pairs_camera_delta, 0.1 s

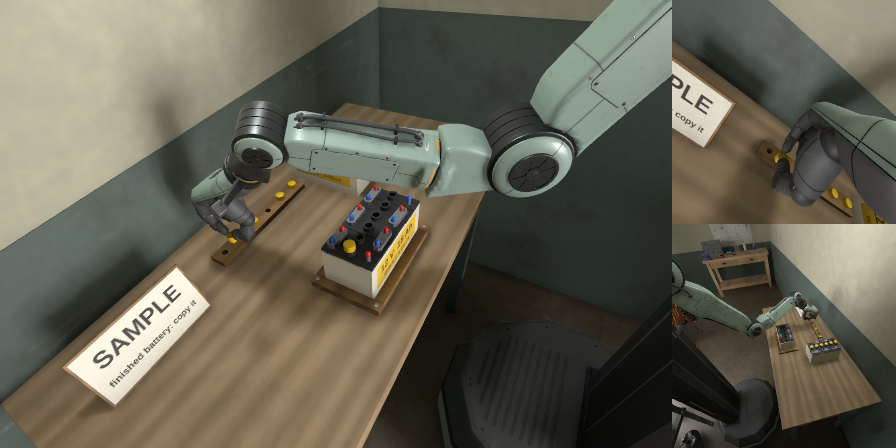R -194 20 686, 8 71 70, -86 -31 41, 4, tips 22 38 129, 24 70 131, 8 53 81, -13 49 72. Base. Camera 539, -9 -71 -70

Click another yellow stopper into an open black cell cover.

position x=+39 y=-13 z=-28 rotation rx=+0.2 ry=+0.8 rz=-0.1 grip=-4 thumb thumb_x=+1 thumb_y=+4 thumb_z=-1 index index_x=+1 index_y=-4 index_z=-2 middle middle_x=+0 middle_y=+0 middle_z=-2 ring ring_x=+0 ring_y=+1 ring_z=-3 | base forward=+0 left=+0 turn_left=+0.0
